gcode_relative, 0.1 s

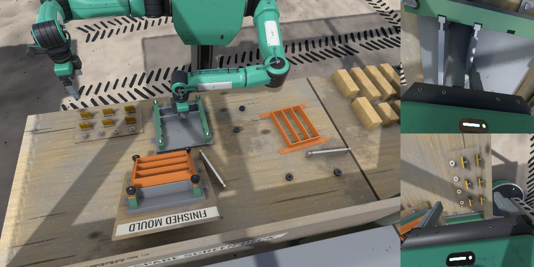R 538 -496 277, 0 0 -100, -98 -18 0, 110. L 508 -119 45, 0 1 -100, 98 19 0, 10. Base. Camera 1188 -58 953, -54 2 -84, 1 100 1

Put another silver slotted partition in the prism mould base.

T2 G91 G1 X-0.1 Y0.0 Z-1.0 A0.2 B0.1 C-0.1 S19.8
